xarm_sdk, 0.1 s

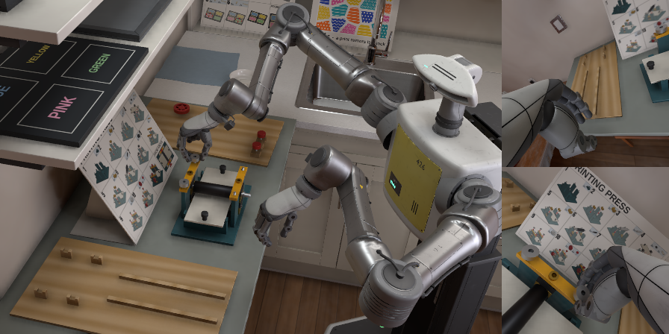R 620 -351 145, -1 1 -100, 93 -38 -1, 19, tips 15 31 134, 26 68 136, 7 66 135, -11 47 60. L 526 57 183, 0 -1 -100, -100 2 0, 30, tips 15 -28 134, 25 -74 135, 7 -73 135, -11 -74 131. Base. Camera 1001 1096 1235, -29 -75 -60, -95 32 6
right.set_servo_cartesian([620.1, -350.9, 145.1, -179.5, -0.3, 67.8])
right.set_gripper_position(159)
right.move_thumb(15.4, 31.2, 134.1)
right.move_index(25.8, 67.9, 135.6)
right.move_middle(7.1, 65.8, 135.1)
right.move_ring(-10.7, 46.9, 60.1)
left.set_servo_cartesian([526.0, 57.4, 183.3, -180.0, -0.3, -91.4])
left.set_gripper_position(242)
left.move_thumb(14.8, -27.7, 134.1)
left.move_index(25.4, -73.7, 135.5)
left.move_middle(7.0, -73.3, 135.1)
left.move_ring(-11.2, -74.0, 131.3)
base.move(0.0, 0.0, 0.0)

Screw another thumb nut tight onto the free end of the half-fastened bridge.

right.set_servo_cartesian([622.2, -350.4, 145.9, -179.8, 0.1, 37.4])
right.set_gripper_position(37)
right.move_thumb(14.4, 38.5, 132.6)
right.move_index(24.8, 62.7, 134.2)
right.move_middle(7.0, 63.2, 134.6)
left.set_servo_cartesian([526.1, 57.7, 183.1, -180.0, -0.4, -91.4])
left.move_thumb(14.7, -27.8, 134.1)
left.move_index(24.7, -74.4, 135.5)
left.move_middle(7.0, -72.6, 135.2)
left.move_ring(-11.1, -74.0, 131.2)
